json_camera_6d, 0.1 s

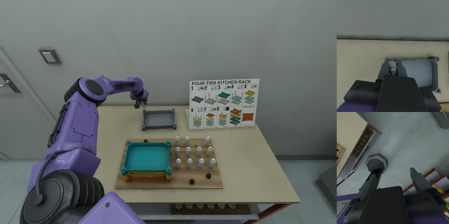R 556 259 104, 0 72 69, 79 42 -44, 94. L -163 -64 966, 7 37 93, 99 11 -12, 22. Base. Head 38 44. Camera 734, 0 -72 -69
{"right": {"position": [0.556, 0.259, 0.104], "rotation": [0.610, -0.547, 0.574, 0.792, 0.421, -0.441], "gripper": 0.094}, "left": {"position": [-0.163, -0.064, 0.966], "rotation": [0.147, -0.923, 0.356, 0.986, 0.109, -0.123], "gripper": 0.022}, "base": [0.000, 0.000, 0.000], "head": [0.656, 0.761]}

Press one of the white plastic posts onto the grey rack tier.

{"right": {"position": [0.556, 0.259, 0.104], "rotation": [0.610, -0.547, 0.574, 0.793, 0.421, -0.441], "gripper": 0.094}, "left": {"position": [-0.163, -0.063, 0.966], "rotation": [0.147, -0.923, 0.356, 0.986, 0.109, -0.124], "gripper": 0.000}, "base": [0.000, 0.000, 0.000], "head": [0.654, 0.761]}
